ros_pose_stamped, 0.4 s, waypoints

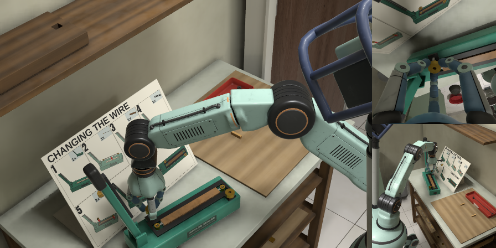R 463 370 107, 0 0 -100, -88 -47 0, 21, tips 0 -17 146, 16 9 146, -17 10 146. Base. Camera -242 953 1214, 51 -54 -67, -75 -66 -4
pose: {position: {x: 0.4626, y: 0.3705, z: 0.1071}, orientation: {x: -0.857, y: 0.515, z: -0.001, w: 0.001}}
gripper: {position: 0.0208}
thumb: {thumb_x: 0.0000, thumb_y: -0.0170, thumb_z: 0.1462}
index: {index_x: 0.0159, index_y: 0.0094, index_z: 0.1462}
middle: {middle_x: -0.0171, middle_y: 0.0099, middle_z: 0.1464}
base: {forward: 0.0000, left: 0.0000, turn_left: 0.000}

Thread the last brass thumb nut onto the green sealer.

pose: {position: {x: 0.4626, y: 0.3697, z: 0.1057}, orientation: {x: -0.857, y: 0.515, z: 0.000, w: 0.003}}
gripper: {position: 0.0060}
thumb: {thumb_x: 0.0000, thumb_y: -0.0035, thumb_z: 0.1399}
index: {index_x: 0.0009, index_y: -0.0016, index_z: 0.1372}
middle: {middle_x: 0.0000, middle_y: 0.0004, middle_z: 0.1374}
base: {forward: -0.0001, left: 0.0002, turn_left: 0.000}
